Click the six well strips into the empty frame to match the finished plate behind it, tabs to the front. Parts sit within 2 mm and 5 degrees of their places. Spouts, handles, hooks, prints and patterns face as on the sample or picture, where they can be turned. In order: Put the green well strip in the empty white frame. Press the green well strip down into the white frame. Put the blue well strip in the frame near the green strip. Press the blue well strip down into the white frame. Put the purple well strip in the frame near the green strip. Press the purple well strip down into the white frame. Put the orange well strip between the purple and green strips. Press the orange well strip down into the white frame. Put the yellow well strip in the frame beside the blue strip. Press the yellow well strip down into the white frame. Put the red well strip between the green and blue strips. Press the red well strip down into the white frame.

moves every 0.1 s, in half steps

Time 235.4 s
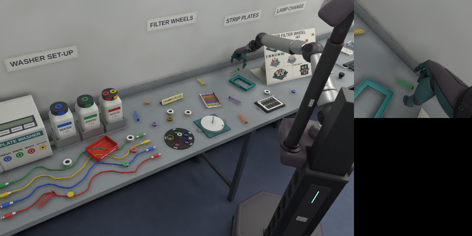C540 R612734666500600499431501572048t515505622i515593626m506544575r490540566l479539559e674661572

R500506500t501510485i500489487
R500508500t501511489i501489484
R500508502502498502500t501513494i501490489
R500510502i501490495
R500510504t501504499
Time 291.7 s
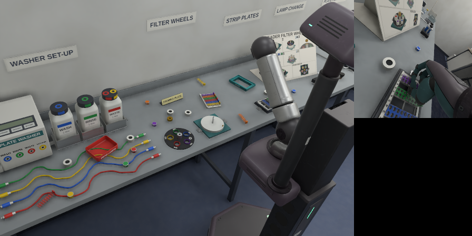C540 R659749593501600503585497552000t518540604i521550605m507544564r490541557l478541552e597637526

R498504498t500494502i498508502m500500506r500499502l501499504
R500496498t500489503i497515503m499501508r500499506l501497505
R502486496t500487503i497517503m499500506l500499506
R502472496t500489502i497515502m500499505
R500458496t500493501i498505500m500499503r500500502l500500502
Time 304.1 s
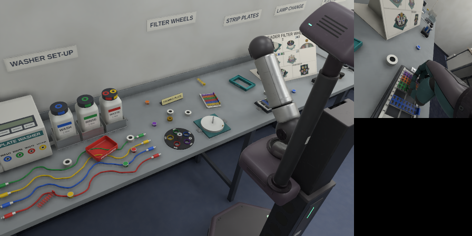C540 R655747590501600501585498552000t518538606i519551607m506543574r490540566l479539559e593635522

Rt500503501m500500501r500500501
Rt500504500
R500504498t500502500
R500508498t500502499i500497498m500500499r500500499l500500499
R500514498m500500497r500500497l500500498
R502516498i501497498m500500497l500500497
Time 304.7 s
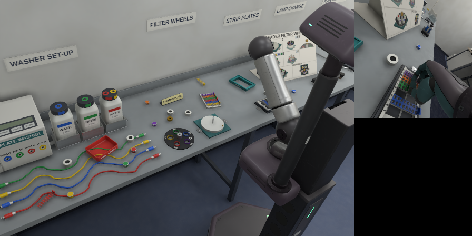C540 R655748590501600501585498552000t517540607i519552608m506543573r490540566l479540559e593636523

R502518498t501503498i501496498m500500497r500500497
R502524498t501506497i501494497m500500497r500500497l501500498
R500524498t501507497i501493497m500500497r500500497l501501498
Rm500500497r500500497l501501498
Rm500500497r500500497l500500498
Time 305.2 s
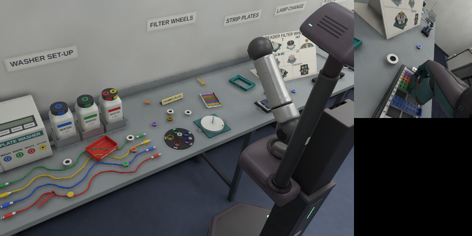C540 R655749590501600503585497552000t517540605i520550606m507544568r490540560l479540555e592637524

Rm500500497l500500498
Rm500500497r500501498l500500498
Rr500501498l500501498
Rm500501499
R500512498t501503499i500499500m500500502r500500501l500500501
R500504496t500495503i498509502m500498504r499501505l500499503
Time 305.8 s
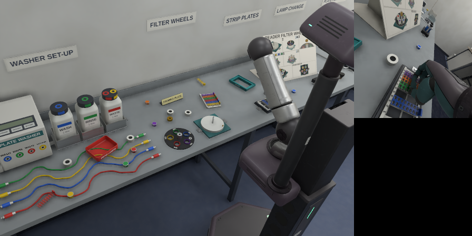C540 R655749590501600503585498552000t517540605i520550606m507544564r490541557l478541552e592637524

R500496498t500491500i498515502m500500505r500499506l501498507
R500486498t500487502i498516503m500500504r500499504
R502470498t500488502i498514502m500500503r500500502
R500452498t500494502i499506501m500500505r500500502l500500502e511468473
R494422500t500499500i500501500r500500502e514452455
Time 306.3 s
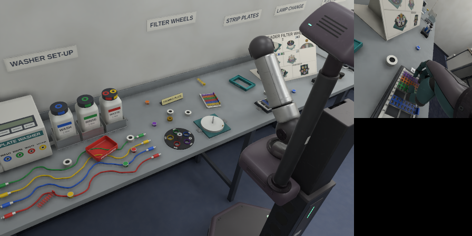C540 R655745590501600501585498552014t517527607i517569608m507543571r490540564l479539559e593634521

R480402507t500501500i500498500r500500502e511446441
R447398521502500502500i500498500e495456438
R412412537504500502500e477472447
R380438548506502504500e460494462
R365458555506502504500
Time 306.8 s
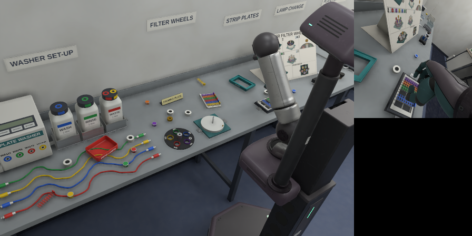C540 R642727596500600504585498552013t517527607i517567608m507543574r490540566l479539560e591626510

R359476558506502506500
R357488558506500506500
R357496558506500506500
R355500558506500506500
R355500560508500506500
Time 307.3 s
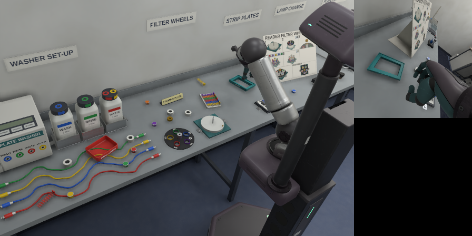C540 R612724608497600508586499551012t517527607i517567608m507543574r490540566l479539560e580632510

R355500560508500506500
R357500560508502506500
R357500560506502506500
R355504560506500508500
R357508558506500506500
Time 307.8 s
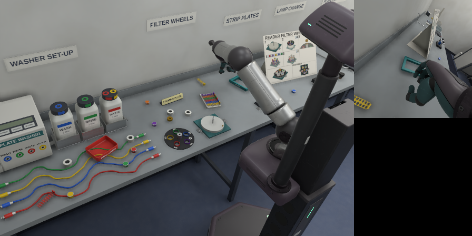C540 R581724622494599513586499550012t517527607i517567608m507543574r490540566l479539560e571645515

R359516558508500506500
R365530555508500506500
R388552546506500506500
R420572532
R457572518
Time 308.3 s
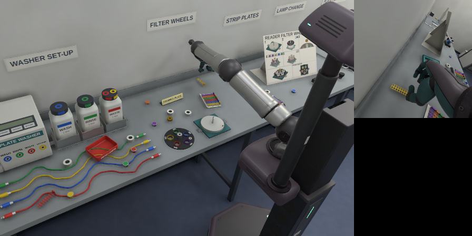C540 R555732633491598517587499550012t517527607i517567608m507543574r490540566l479539560e567666525

R482560507502500502500
R496534502
hold
R502504498
hold
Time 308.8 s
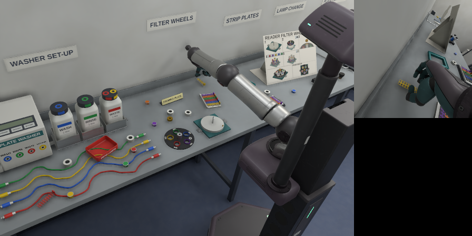C540 R552740634490598518587500550012t517527607i517567608m507543574r490540566l479539560e566672527

hold
hold
hold
hold
R504496500
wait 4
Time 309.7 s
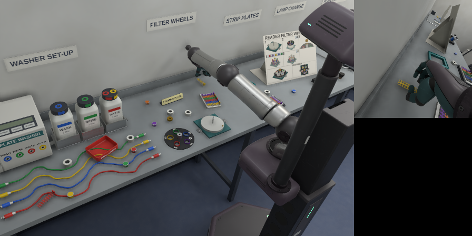C540 R552740634490598518587500550012t517527607i517567608m507543574r490540566l479539560e566671527

R502516500
R504532500
R504548500
R504552500
R502546498
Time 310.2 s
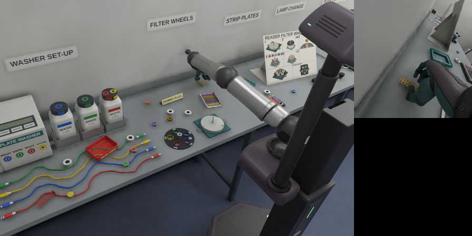C540 R553748634490598518587500550012t517527607i517567608m507543574r490540566l479539560e566675528

R502534498
R502520498
hold
hold
hold
Rt500504500i501495500
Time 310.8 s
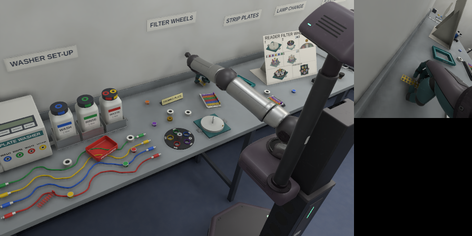C540 R552751634490598518587500550012t517528607i517567608m507543574r490540566l479539560e566677528

hold
Ri501495500
Rt500502500i500495500
Rt500502500i500495500
Rt500502500i500495500
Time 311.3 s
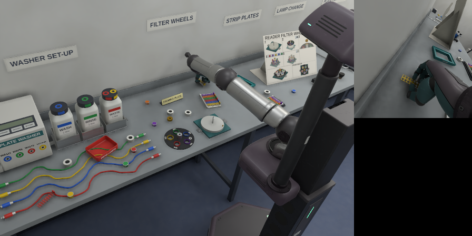C540 R552751634490598518587500550005t517532607i518560609m507543574r490540566l479539560e566677528

Rt500500499i500498499
Rt501503497i501496497m500500498r500500498l500500498
Rt501506496i501495496m500500497r500500497l501500497
Rm500500497r500500497
R504496500t500504497m500500497r500500497l501501497
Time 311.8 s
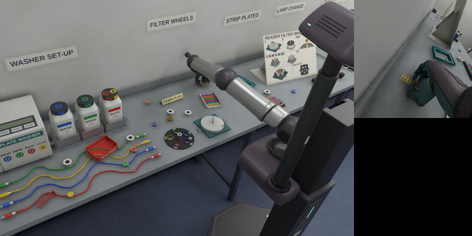C540 R552751634490598518587500550004t518532606i518560608m507543571r490540563l479539557e566677528

R504480500m500500497r500500497
R504460498m500500497r500500497l500500498
R504426498m500500497r500500497l500500498
R510400491
R537388478m500500497r500501498l500501498
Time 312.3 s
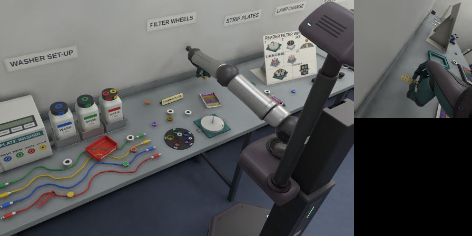C540 R553739633490598518587500550004t518532606i518560608m507543566r490540559l479540554e566671527

R568394458
R601416441
R618440428m500501498r499501498l500501498
R630464421500498500500
R634480417
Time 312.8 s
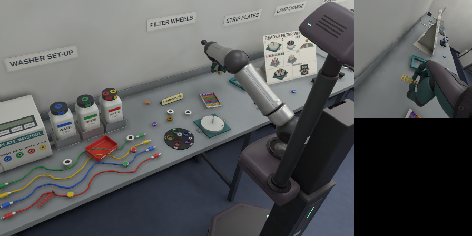C540 R574724621489598519586500551005t518532606i518560608m507544563r490542556l478541551e568647513

R636492417t499504498m500501499r500502499
R638498417
R638500417
R636500417
R636502417498498500500
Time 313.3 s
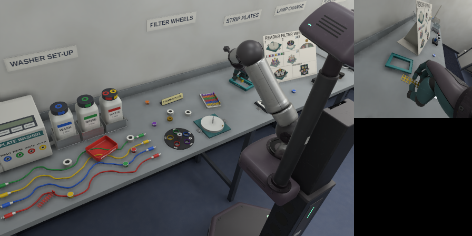C540 R603724603489598519586500551005t517532607i518560608m507545562r490543555l478541551e576631502

R636504417
R636508419
R634516419
R628532421
R618552426
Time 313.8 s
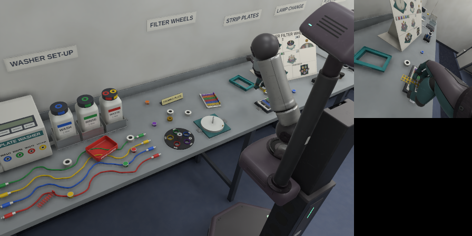C540 R630728587489598518585500552005t517532607i518560608m507545562r490543555l478541551e587621498

R589576445
R554590465
R525584483
R510564493
R504536498
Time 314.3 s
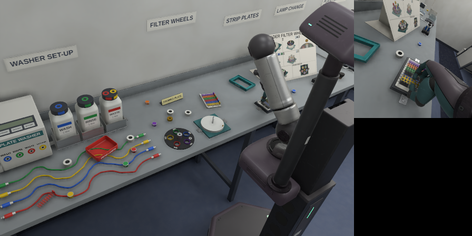C540 R640743581489598518585500552005t517532607i518560608m507545562r490543555l478541551e588626508

R502516498
hold
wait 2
R500502500502498502500
R500506500502496504500
R500510500
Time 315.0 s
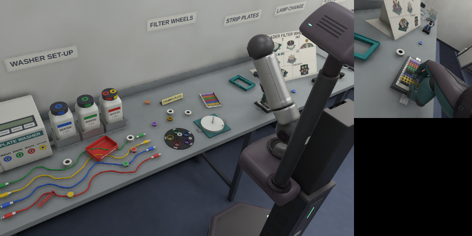C540 R639745581488598518585500553005t517532607i518560608m507545562r490543555l478541551e588628510

R500512500
R500514498
R500512498
R502510498
hold
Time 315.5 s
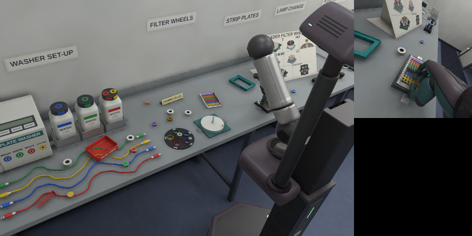C540 R639748581487597518585501553005t517532607i518560608m507545562r490543555l478541551e588629512

R502504500
hold
hold
R500494500
R500488500
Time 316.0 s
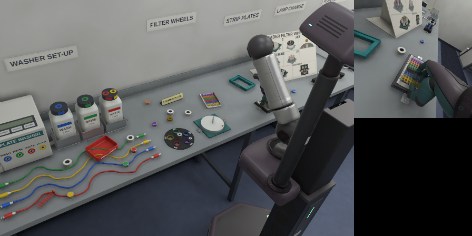C540 R639748581487597518585501553005t517532607i518560608m507545562r490543555l478541551e588629513

R500482500
R502480498
hold
hold
R502496500
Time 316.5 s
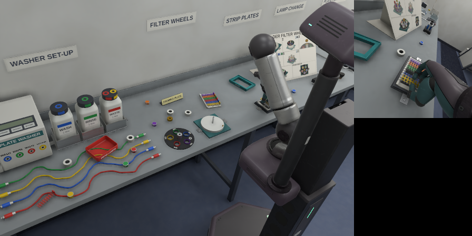C540 R639745581487597518585501553005t517532607i518560608m507545562r490543555l478541551e589627510

hold
hold
hold
R502502498492502498500
R500506500488502495500
R500510500488502495500
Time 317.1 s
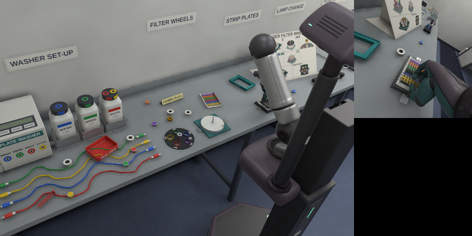C540 R639745581488598515585502553005t517532607i518560608m507545562r490543555l478541551e589627510

R500512500
R502512498
R502512498
R502510498
hold
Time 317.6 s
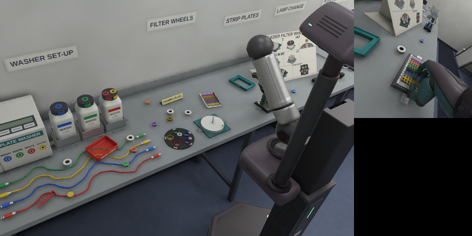C540 R639748581490599512585502552005t517532607i518560608m507545562r490543555l478541551e588629512

R500504500
hold
hold
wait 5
Rt500502499i501497499
Rt501500500i500499500
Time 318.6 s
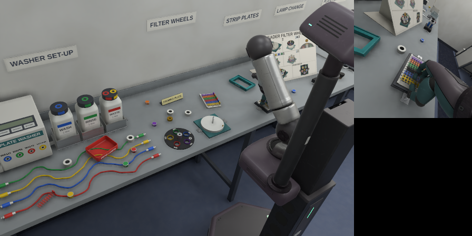C540 R639748581490599512585502552005t517532607i518560608m507545562r490543555l478541551e588630513

Rt500498500i500502500
Rt500497500
R500500498t500498500
hold
R500498498t500501500i500502500
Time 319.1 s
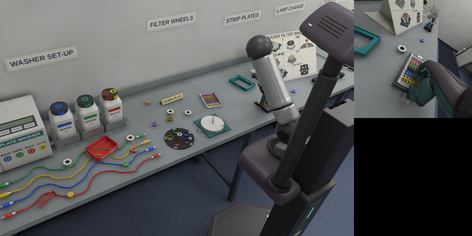C540 R639748581490599512585502552009t517529607i518561608m507545562r490543555l478541551e588630513

R502492498
R502490500
R502490500m500499504r500498504l500499503
Rm500498507r500499503
Rm500499508r500498506l501498506
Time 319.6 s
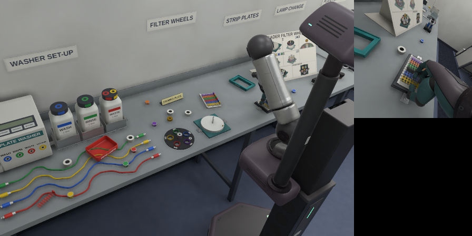C540 R639747581490599512585502552008t517530607i518563608m507544566r490542558l478541553e588629512

Rm499500506l500499504
Rm499500505l500500503
Rt500505499i500495500r500499505l501500503
R502498500496500496500m500500502
R502498500492500492500t500504500i500495500r500500503
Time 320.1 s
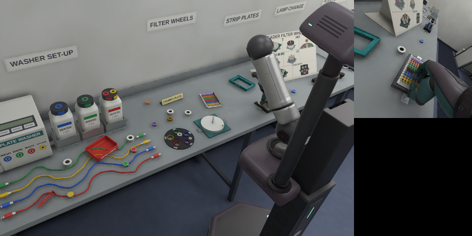C540 R639747581490599512585502552002t517534606i518560608m506543574r490540566l479539559e588629512

R502498502489500489500t500502500i501495500
R502498502487500487500i501495500
R500500502487500487500t500502500i501495500
R502502502487500487500t500502500i500495500e480516505
R502504502t500503500
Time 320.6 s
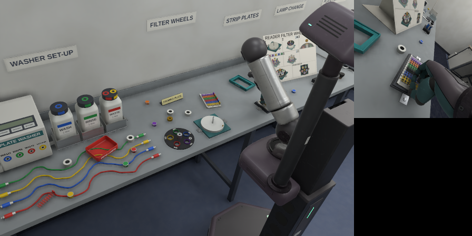C540 R640747581500600502585499552000t518537606i519552608m506543574r490540566l479539559e583632512

R502508500496500494500t500504500
R502512498t500504500
R500514498t500505500
R500516498t500502498i500497498r500500499
R502520498t501504497i501494497m500500497r500500497l500500498
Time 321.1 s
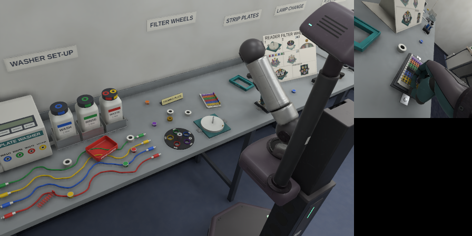C540 R640748581502600501585498552000t517540606i519552608m506543574r490540566l479539559e582634513

R502524500t501507495i502492495
R500524498t501507497i501493497m500500497r500500497l501500497
R498524498m500500497r500500497
Rm500500497r500500497l501500498
Rm500500497r500500497l500500498
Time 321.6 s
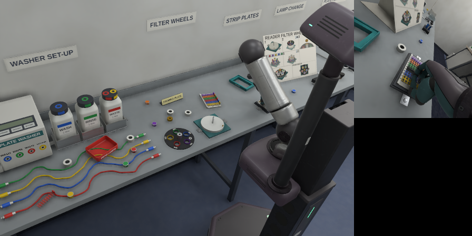C540 R640749581502600502586497552000t518540604i520550605m506544569r490540561l479539555e581635514

Rm500500497r500500497l500500498
Rm500500497l500500498
Rm500500497r500501498l500501498
R498518500t500505499i500495499m500500499l500500499
R498510498t500498500i499503501m500500503r500500502l500500502
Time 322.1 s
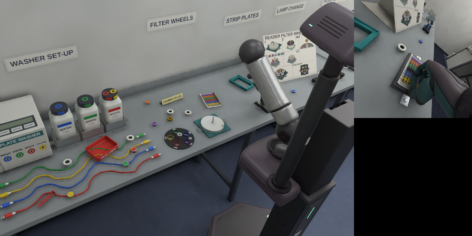C540 R640749581502600502585497552000t517540604i520550605m506544565r490540558l479540553e581635514

R498502498t500491502i498513502m500499507r500500504l500499503
R498494498t500490501i498516503m500500508r500500507
R500478498t500488504i497517504l500500502
R502462498t500491502i498512502l500500502
R500438496t500496501i499504501m500500501
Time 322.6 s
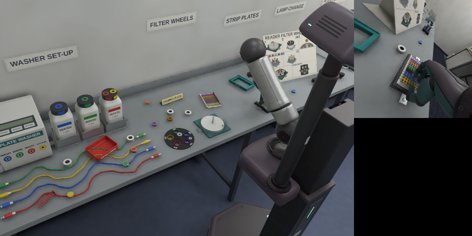C540 R640747581502600501585498552013t518528607i517569608m506543573r491540565l478539557e582633512

R494410492500496500500t500499500i500498500m500500501l500500502
R471398480500490500500t500501500
R442402459500482500500l500500502
R413424437500474500500l501500501e519438373
R394450426500468500500e519448371
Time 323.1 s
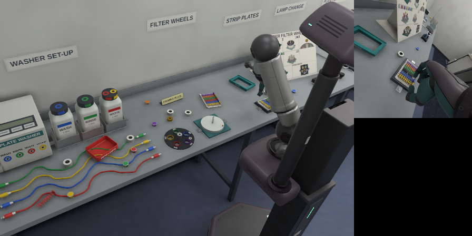C540 R629727574502600502579497561013t518527606i517567608m506543574r491540565l479539559e586620493

R383470418498464502500e520460379
R381486418498462502500e518470389
R379494416498462502500e521478397
R379498416500462500500e525482407
R379500416500464500500e527486414
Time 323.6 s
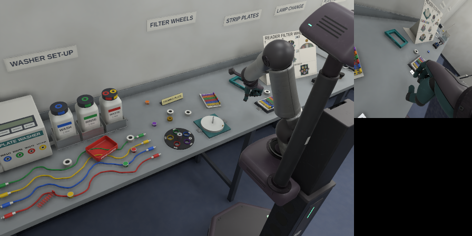C540 R604724557501600502560498580013t518527606i517567608m506543574r491540565l479539559e590613469

R379500416498464500500e532488424
R381500416498464500500
R379500416498462502500
R381500416498462502500
R379500416498462502500
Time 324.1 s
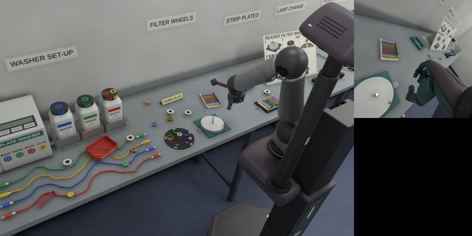C540 R578724540501600501536498593013t518527606i517567608m506543574r491540565l479539559e596612455

R381500416500462500500
R379500416500462500500
R379500416498462500500
R379500418498464502500
R381500418498464502500
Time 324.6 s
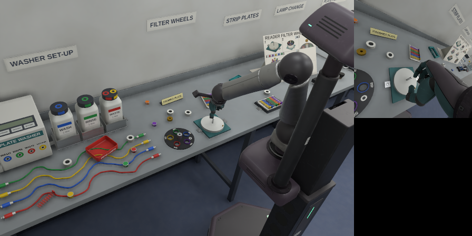C540 R552724522500600502510498599013t518527606i517567608m506543574r491540565l479539559e597613447

R379500416498462502500
R379498416498462500500
R381498418500462500500
R381498418500464500500
R379500418500464502500
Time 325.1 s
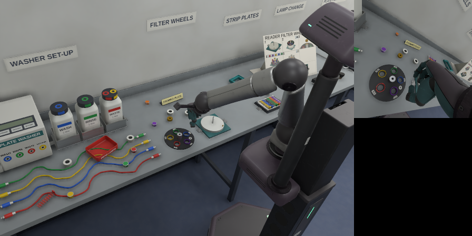C540 R526724505501600502483499599013t518527606i517567608m506543574r491540565l479539559e593616442

R379500416498462502500
R381500418498462502500
R381498418498462502500
R379498418498464500500
R379498418500464500500
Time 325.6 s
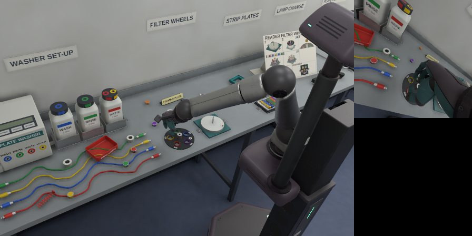C540 R501724488500600501457499590013t518527606i517567608m506543574r491540566l479539559e585620440

R379500416500464500500
R381500418500462502500
R381498418498462502500
R381498418498462502500
R379498418498462502500
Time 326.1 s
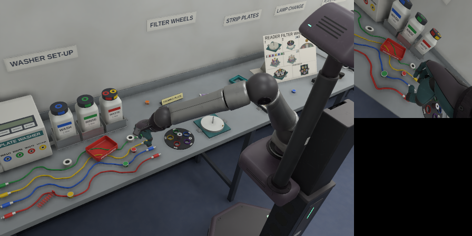C540 R477724472500600501437500577013t518527606i517567608m506543574r491540565l479539559e573628440

R379498418498462500500
R379498418498464500500
R386498422500464502500
R394498428500468502500
R413498439500472502500
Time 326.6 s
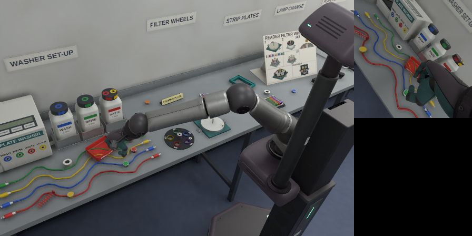C540 R450724454500600500417500556013t518527606i517567608m506543574r491540565l479539559e560640443

R436498455498480502500
R460498472498486502500
hold
R496498494
hold
hold
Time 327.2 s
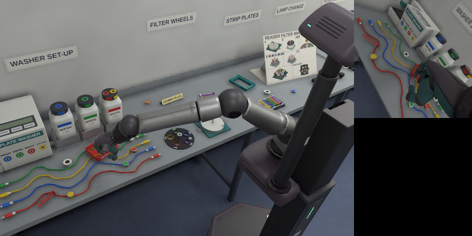C540 R443724449500600500413500550013t518527606i517567608m506543574r491540566l479539559e554647445

hold
hold
hold
hold
R504496500
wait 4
B500505500
B500515500
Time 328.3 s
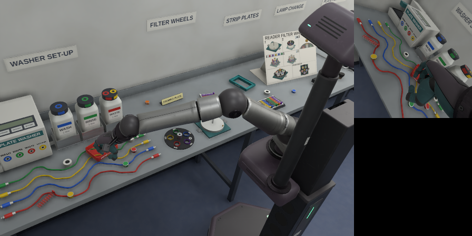C540 R443724449499600500413500550013t518527606i517567608m506543574r491540565l479539559e554647444

B500527500
B500538500
B500547500
B500553500
B500556500
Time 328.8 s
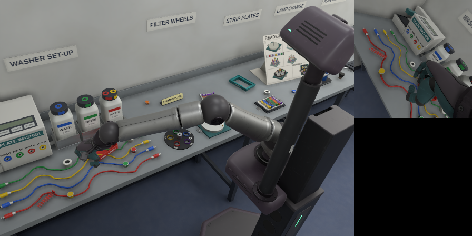C540 R425724438500600500413500550013t518527606i517567608m506543574r491540565l479539559e536647433

B500558500
B500558500
B500555501
B500550501
B500544500
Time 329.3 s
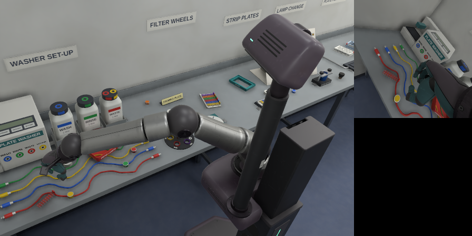C540 R400724422500600500413500550013t518527606i517567608m506543574r491540566l479539559e511647418

B501535500
B500525500
B500514500
hold
hold
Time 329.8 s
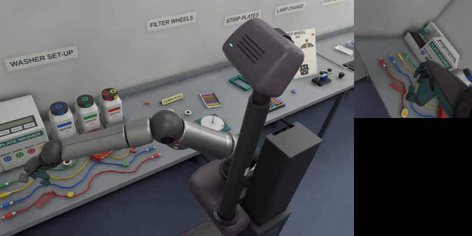C540 R390724416500600500413500550013t518527606i517567608m506543574r491540566l479539559e501646412

hold
hold
hold
hold
hold
